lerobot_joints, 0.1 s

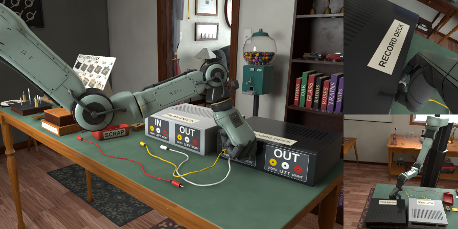R joints -19 36 73 -12 -92 70, 726 213 33, -7 39 -92, 64 -69 -34, 0, tips 20 42 129, 24 69 131, 8 54 76, -13 52 68. Torso joints 640. Base. Camera 567 -685 405, -4 97 -26, 100 4 -1
{"j1.pos": -19.1, "j2.pos": 35.5, "j3.pos": 72.7, "j4.pos": -12.0, "j5.pos": -92.1, "j6.pos": 69.9, "grip.pos": 0, "thumb_x.pos": 20.3, "thumb_y.pos": 42.1, "thumb_z.pos": 128.5, "index_x.pos": 24.3, "index_y.pos": 68.7, "index_z.pos": 131.3, "middle_x.pos": 8.4, "middle_y.pos": 54.1, "middle_z.pos": 75.8, "ring_x.pos": -13.4, "ring_y.pos": 51.5, "ring_z.pos": 67.7, "t1.pos": 639.8, "forward.pos": 0.0, "left.pos": 0.0, "turn_left.pos": 0.0}

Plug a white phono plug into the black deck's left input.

{"j1.pos": -19.2, "j2.pos": 35.5, "j3.pos": 72.7, "j4.pos": -12.0, "j5.pos": -92.0, "j6.pos": 69.9, "grip.pos": 2, "thumb_x.pos": 20.8, "thumb_y.pos": 39.0, "thumb_z.pos": 128.5, "index_x.pos": 24.3, "index_y.pos": 71.2, "index_z.pos": 130.8, "middle_x.pos": 8.4, "middle_y.pos": 54.1, "middle_z.pos": 75.7, "ring_x.pos": -13.3, "ring_y.pos": 51.6, "ring_z.pos": 67.8, "t1.pos": 639.8, "forward.pos": 0.0, "left.pos": 0.0, "turn_left.pos": 0.0}
